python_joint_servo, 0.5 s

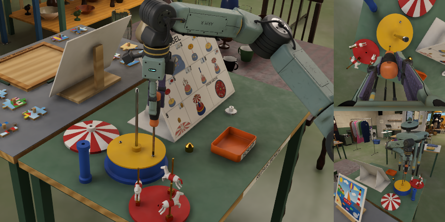R joints 14 120 -79 80 -62 104 42, 666 281 229, 0 0 -100, 52 -85 0, 31. Torso joints 618. Base. Camera -20 1034 835, 55 -65 -52, -74 -67 4
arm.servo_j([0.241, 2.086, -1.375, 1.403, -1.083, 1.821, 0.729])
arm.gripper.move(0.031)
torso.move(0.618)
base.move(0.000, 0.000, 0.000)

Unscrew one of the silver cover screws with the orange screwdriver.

arm.servo_j([0.232, 2.079, -1.375, 1.390, -1.092, 1.832, 1.854])
arm.gripper.move(0.022)
